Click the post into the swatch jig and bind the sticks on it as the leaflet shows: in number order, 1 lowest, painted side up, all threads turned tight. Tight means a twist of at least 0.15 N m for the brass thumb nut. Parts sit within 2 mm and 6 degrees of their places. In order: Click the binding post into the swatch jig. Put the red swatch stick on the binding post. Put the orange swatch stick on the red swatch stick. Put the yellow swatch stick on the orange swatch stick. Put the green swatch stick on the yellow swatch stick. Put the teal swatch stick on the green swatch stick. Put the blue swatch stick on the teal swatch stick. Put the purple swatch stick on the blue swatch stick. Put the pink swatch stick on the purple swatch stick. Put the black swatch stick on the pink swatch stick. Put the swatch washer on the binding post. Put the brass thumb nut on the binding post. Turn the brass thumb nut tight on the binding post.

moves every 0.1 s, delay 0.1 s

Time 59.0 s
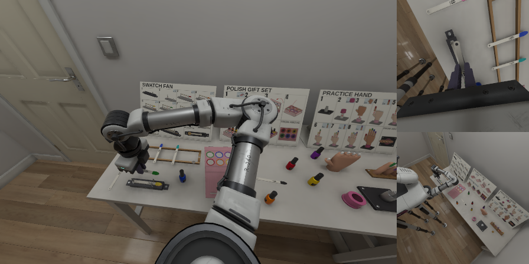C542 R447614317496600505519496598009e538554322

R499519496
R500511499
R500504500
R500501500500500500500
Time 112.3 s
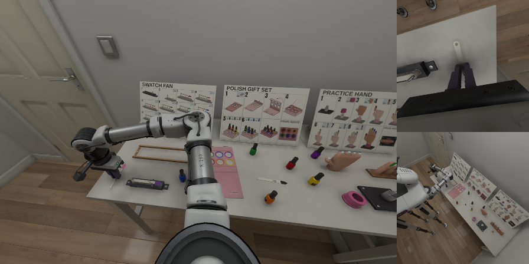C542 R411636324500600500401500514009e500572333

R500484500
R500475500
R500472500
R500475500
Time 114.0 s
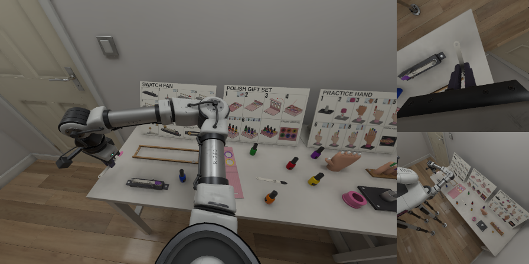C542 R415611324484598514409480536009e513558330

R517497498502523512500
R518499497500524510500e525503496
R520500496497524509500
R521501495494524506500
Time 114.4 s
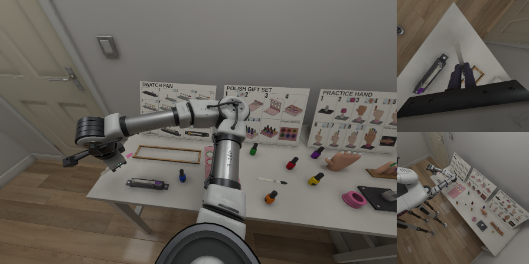C542 R423609322473593526432462563009e526557327

R521501494492525504500
R521501494491524501500
R521501494489524499500
R521502493487523497500
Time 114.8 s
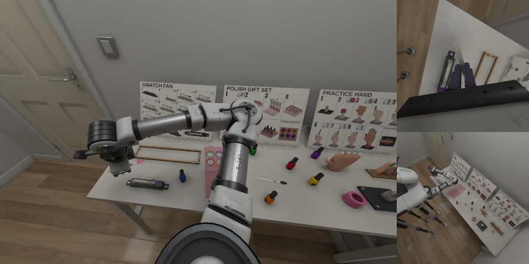C542 R432610320476594526463467587009e533558325

R520504493487522495500
R520507493487521492500
R518511494487520491500
R515517494489516493500
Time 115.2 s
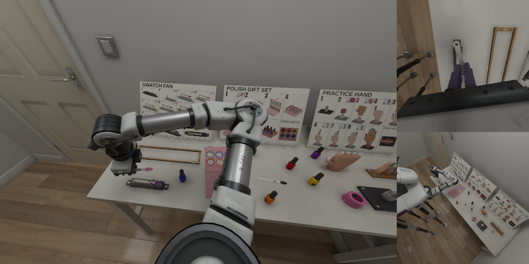C542 R441612317490599513494487599009e535557324

R511522496492512494500
R506521498495507496500
R502517499
R501510499
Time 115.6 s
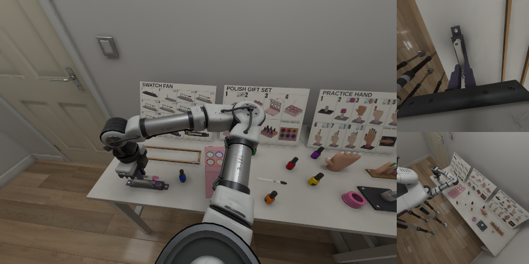C542 R446620315500600500512500599009e535560325

hold
R500500500
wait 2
R500503500
R501506500
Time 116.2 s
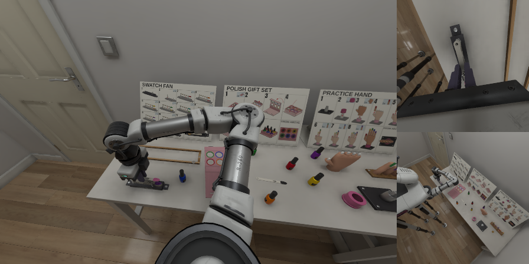C542 R446623315500600500512500599009e535561325

R501507500
R501506500
R500505500
R500504500
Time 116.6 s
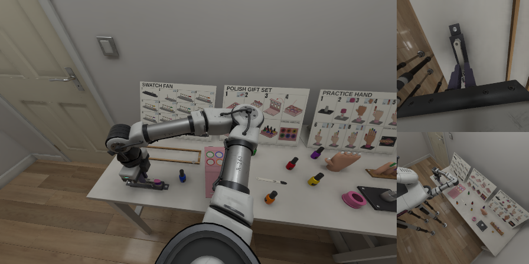C542 R446625315500600500512500599009e535562325

hold
hold
hold
R500503500
R500505500
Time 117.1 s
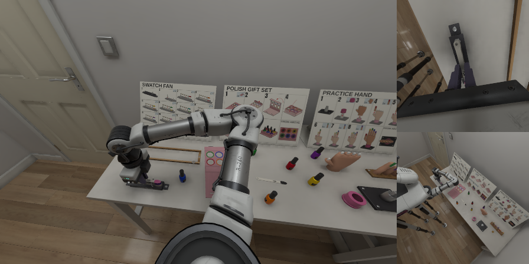C542 R446626315500600500512500599009e535562325

R500504500
R500502500
hold
R499501500
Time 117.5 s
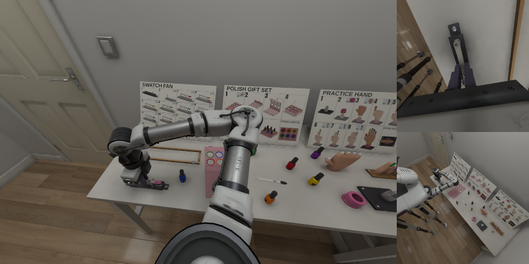C542 R446628315500600500512500599009e535563326

hold
R500501501
R501501500
R500501498
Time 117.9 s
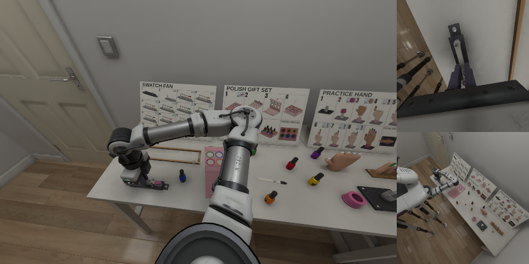C542 R446628315500600500512500599009e535563326

R500501498
R500501499
R500502501
R500502501499500500500
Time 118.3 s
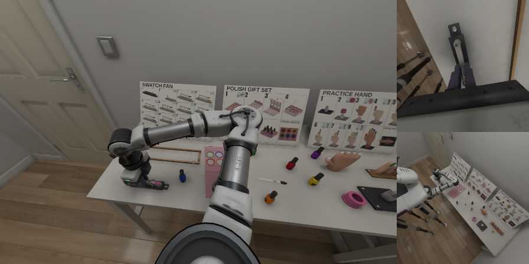C542 R446629314500600501513499599009e535563326

hold
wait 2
R500502500500500500510
R500502500500500500509
hold
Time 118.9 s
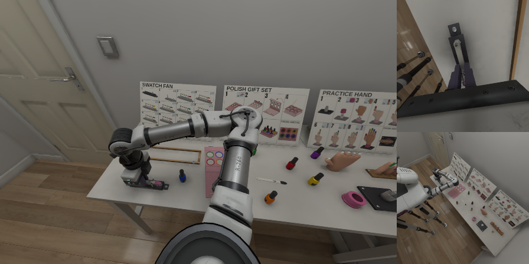C542 R446629315499600500513500599009e535564326

hold
hold
hold
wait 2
R501488500e501498499
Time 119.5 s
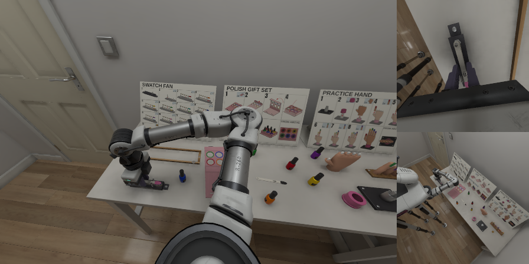C542 R446629314499600500513500599018e535564326

R501476500501500500500
R504464501502500501500
R508457502503500502500
R514456508506501504500
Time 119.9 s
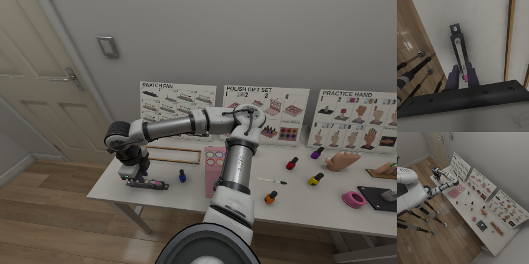C542 R447620315499600501512499599018e537560324

R519460515509501505500
R523469526511501506500
R526479536513501506504
R530487541513501504500
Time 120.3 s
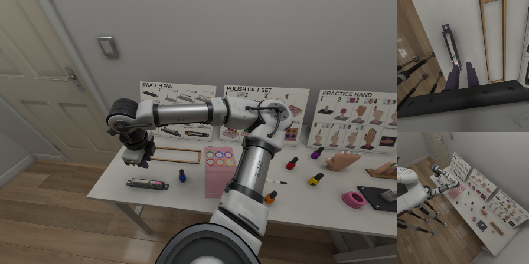C542 R455603321492599514514487598018e549554316

R535493541512501501506e533512478
R541497536509501499500e532513476
R546500529507502498503
R550500521505502496500
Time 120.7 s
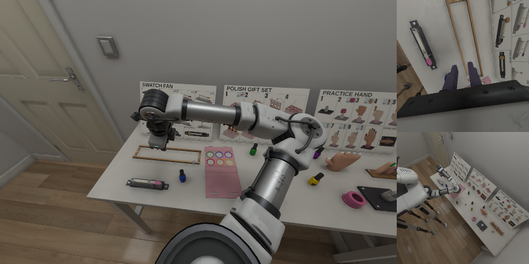C542 R470599338489595531516471594024e564558305

R552500515503502495500
R554500510502502495500
R555500506501502494504
R555500502500502494500
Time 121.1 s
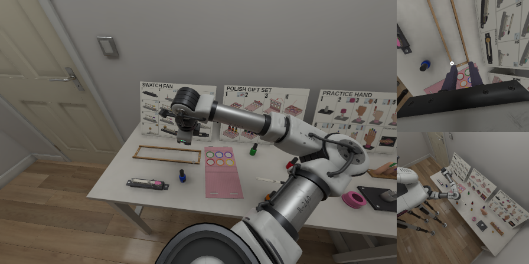C542 R493599345496593536517465592027e577562290

R555500499500502494500
R555500495500502494500
R555500492499502495505e516509459
R554500489499502495500e514512459
